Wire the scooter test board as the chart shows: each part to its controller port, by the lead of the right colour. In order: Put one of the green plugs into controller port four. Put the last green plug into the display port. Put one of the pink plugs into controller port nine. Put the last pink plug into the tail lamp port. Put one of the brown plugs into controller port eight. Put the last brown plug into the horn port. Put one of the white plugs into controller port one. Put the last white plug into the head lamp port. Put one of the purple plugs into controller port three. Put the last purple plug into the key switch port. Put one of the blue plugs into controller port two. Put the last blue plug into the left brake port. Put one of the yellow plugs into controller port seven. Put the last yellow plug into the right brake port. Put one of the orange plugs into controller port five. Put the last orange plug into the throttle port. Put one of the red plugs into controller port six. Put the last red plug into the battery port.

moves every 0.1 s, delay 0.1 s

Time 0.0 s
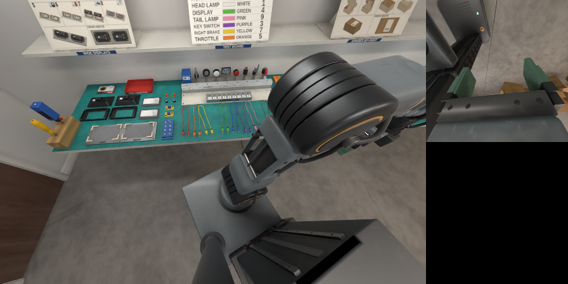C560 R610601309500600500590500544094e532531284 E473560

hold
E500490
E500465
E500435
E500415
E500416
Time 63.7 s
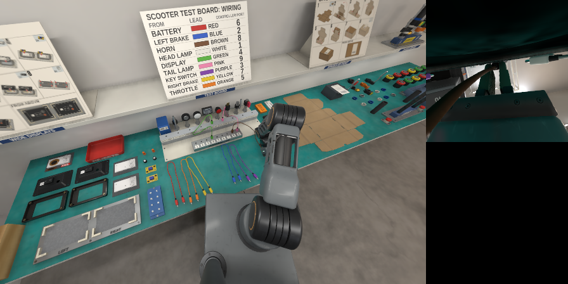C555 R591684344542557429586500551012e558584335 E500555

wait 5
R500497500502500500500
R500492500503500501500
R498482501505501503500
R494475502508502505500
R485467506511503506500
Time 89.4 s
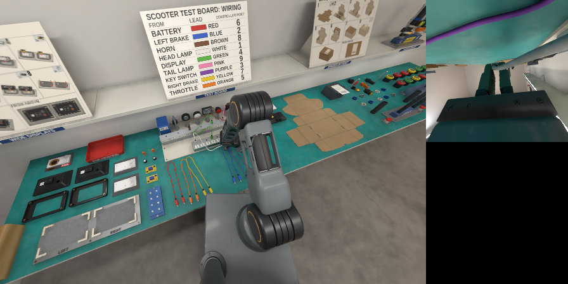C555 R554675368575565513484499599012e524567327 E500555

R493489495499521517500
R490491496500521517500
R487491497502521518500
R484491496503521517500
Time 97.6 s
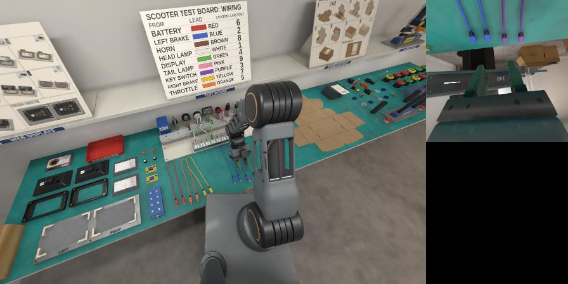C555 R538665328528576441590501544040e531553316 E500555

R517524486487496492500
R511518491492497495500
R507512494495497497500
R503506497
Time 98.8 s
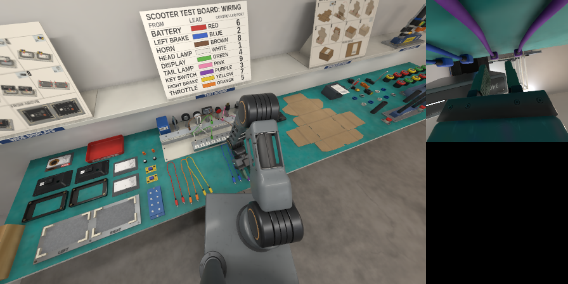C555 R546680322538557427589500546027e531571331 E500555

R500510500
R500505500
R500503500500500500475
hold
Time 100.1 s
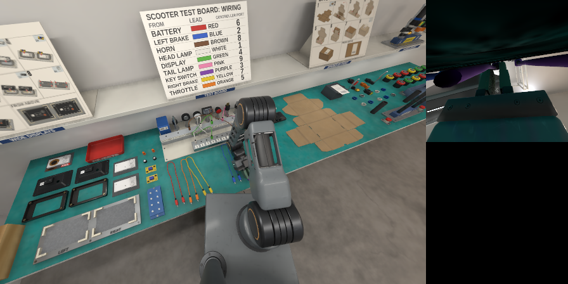C555 R546683322538557427589500546012e531574333 E500555

R489477503508503504500
R480474507513504506500
R473475511517506508500
R466477516521507509500
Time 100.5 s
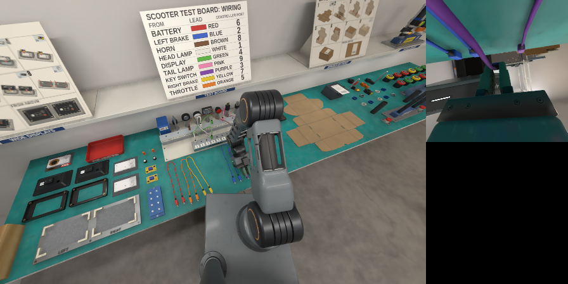C555 R542675324532567433590500543012e531563326 E500555

R461480520523509510500
R456485524524509509500
R453489526524509509500
R450493526524509508500
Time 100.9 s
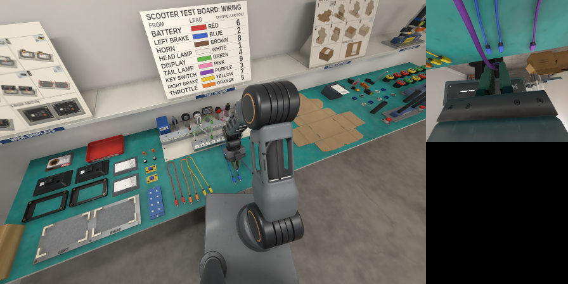C555 R526667332516588455595499532012e528550312 E500555

R449496525525509507500
R452497524526509507500
R456497525526508506500
R464495529526507505500
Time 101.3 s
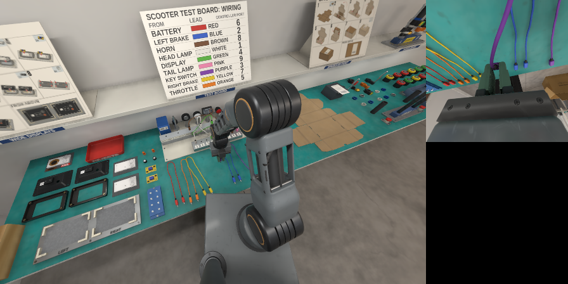C555 R506665342504599488598499520012e523545304 E500555

R471494533525506504500
R480492535523505503500
R487491535520503503500
R492492533518502502500
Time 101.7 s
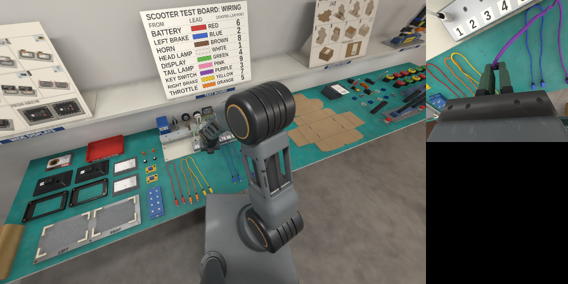C555 R494662355499597522599499510012e519545301 E500555

R495493530515501502500
R497495525513500501500
R500497521511499501500
R501499517509498501500
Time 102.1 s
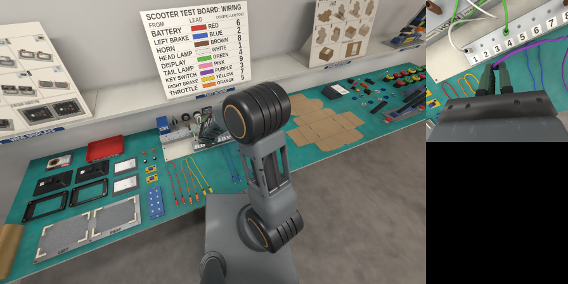C555 R492659367497590543600500509012e518546302 E500555

R501500513508497501500
R500502509507496501500
R500505506506495501500
R498509505504495501500
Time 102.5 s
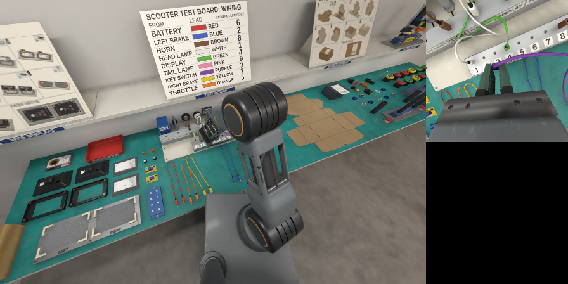C555 R492659373493585553599500513012e518547304 E500555

R497513507503495501500
R496516511502496500500
R495517514
R495514513500499500500
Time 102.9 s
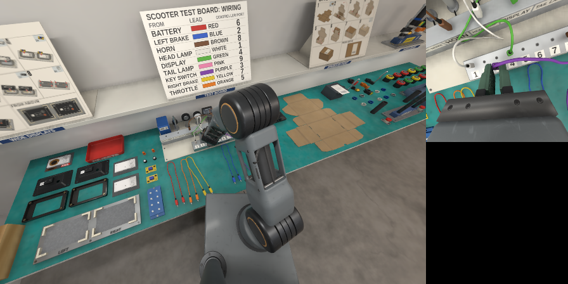C555 R491665376489582556598500520012e516551309 E500555

R497510509
R499505504
hold
hold
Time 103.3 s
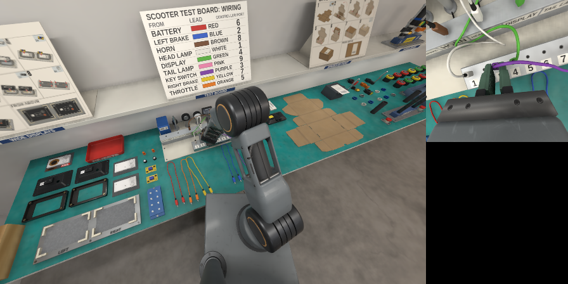C555 R490669380489582556598500520012e515555313 E500555

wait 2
R500503499
R500507498
R500510499
R500510500
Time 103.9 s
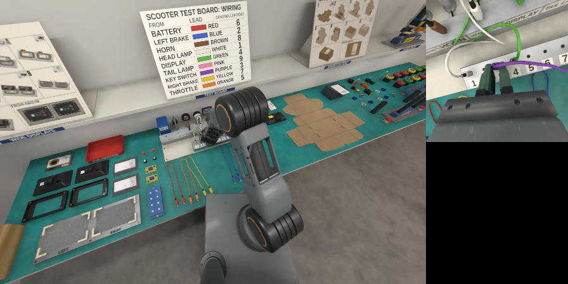C555 R490671379489582556598499520012e514556314 E500555

R500510500501500501500
R500512500
R500514500
R500516500
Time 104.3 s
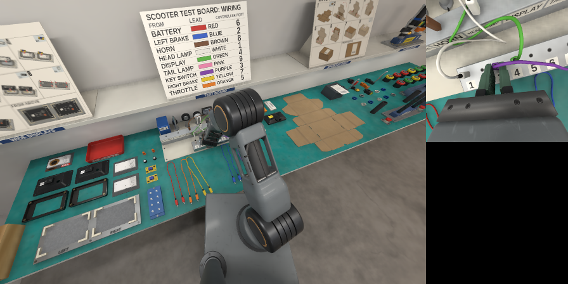C555 R489674380488581557598500520012e513558317 E500555

R500513500
R500511499
R500505499
R500500499
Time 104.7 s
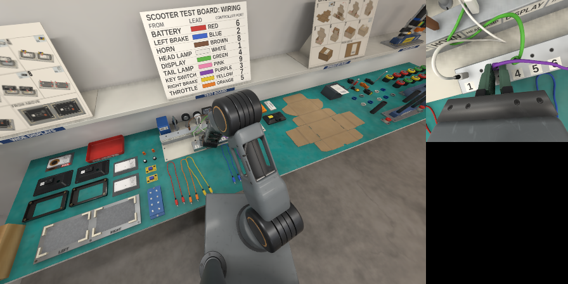C555 R489675380488580559598500520012e512560318 E500555

R500499499
hold
hold
R500499499499500500510
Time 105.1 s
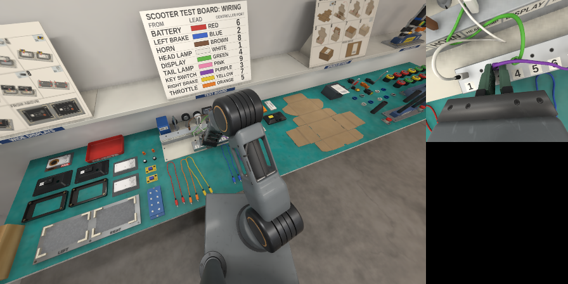C555 R490675379488581557598500520012e513559316 E500555

hold
hold
hold
hold
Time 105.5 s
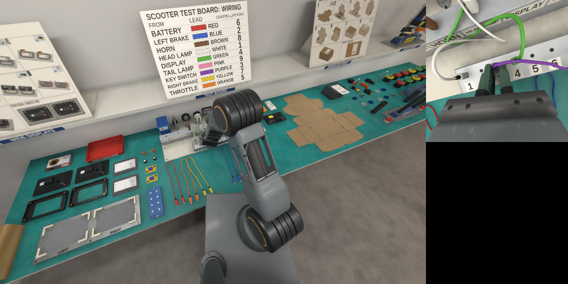C555 R490675379488582556598500520017e513559316 E500555

hold
R500499500
R501495498
R501489494
R503479488
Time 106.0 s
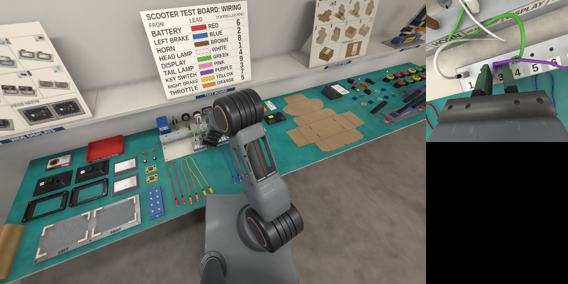C555 R490674379488582556598500520022e513558316 E500555

R504471481500500499538
R506468475
R506471473498500499500
R505478478496500499500
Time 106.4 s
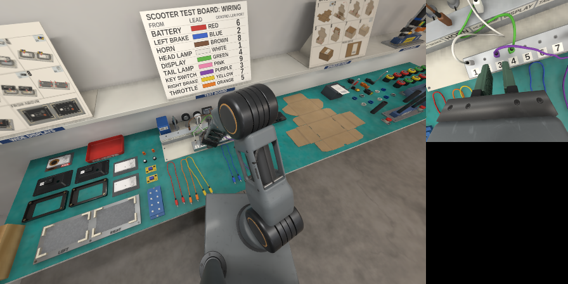C555 R491663372489582556598500520022e517549307 E500555

R504486484495500499500
R503494491494501498500
R501497494493501498500
R500498497493501499500
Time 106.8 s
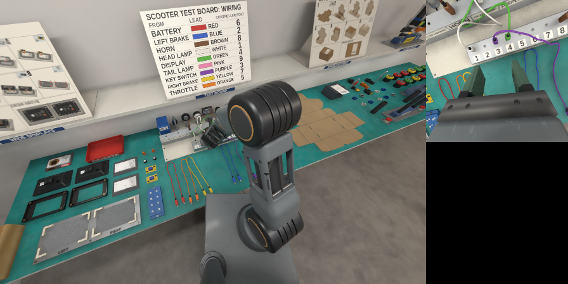C555 R493657364490585551598499520058e520543299 E500555

R500498497493500499500
R501498497493500498500
R501498496493500498500
R501497495490501498500
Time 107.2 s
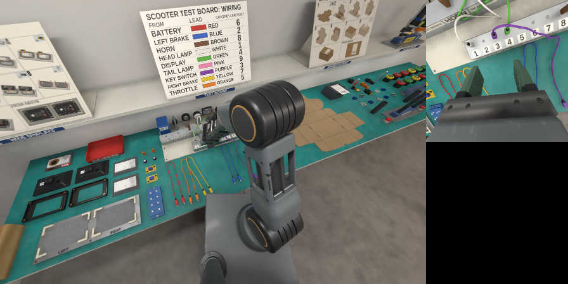C555 R493656363492590543598499519060e521542298 E500555

R501496493487501498500
R502494490482500497500
R504492487478499496500
R509491484475497495500
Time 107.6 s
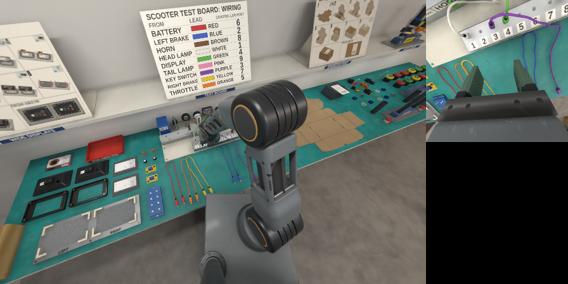C555 R494654360496596526598499518060e522542298 E500555

R514492482474495495500
R525493480476491494500
R537494478478486493500
R550495477481483493500
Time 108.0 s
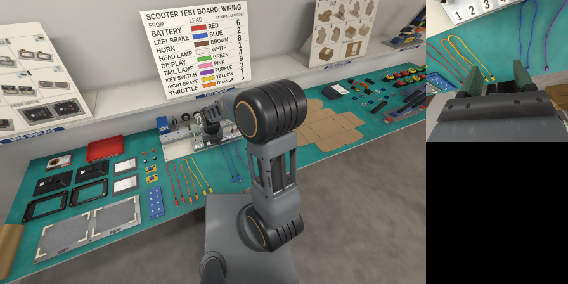C555 R499650353502600491597500526060e524543300 E500555

R558497476482482492500
R562501474481483490500
R561505473480484487500
R557511475480484485500
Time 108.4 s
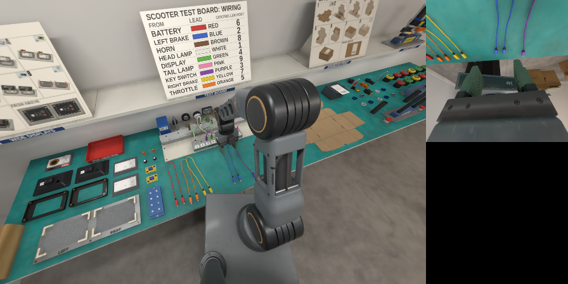C555 R521649343517593467587501549060e529543302 E500555

R553517477481484485500
R545520482483485485500
R537519487486487486500
R525514493490490489500
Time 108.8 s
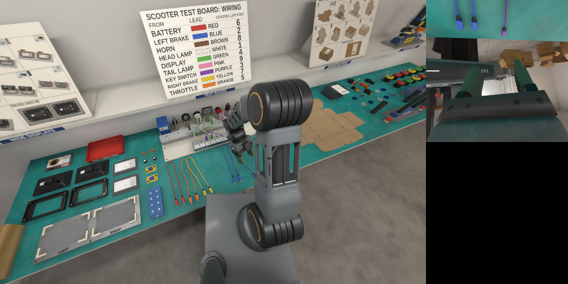C555 R542655333543576451575501566060e530548310 E500555

R516509497494493492500
R508504499497496495500
R503501500499498498500
hold
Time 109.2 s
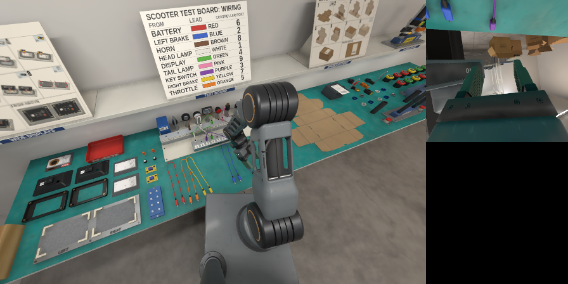C555 R550659331556565448568500574060e530553316 E500555

R500500500
hold
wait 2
R500501500
hold
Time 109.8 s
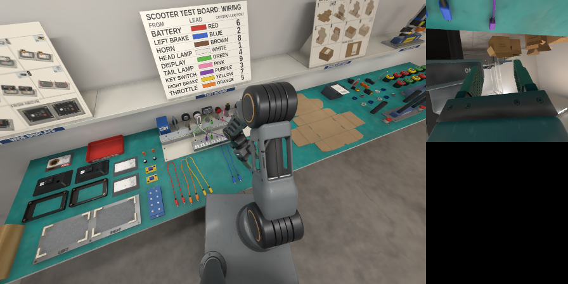C555 R550659331557565449567500574060e530553316 E500555

hold
hold
R503502496500502500480
R506504493499504499500
R508510490498508498500
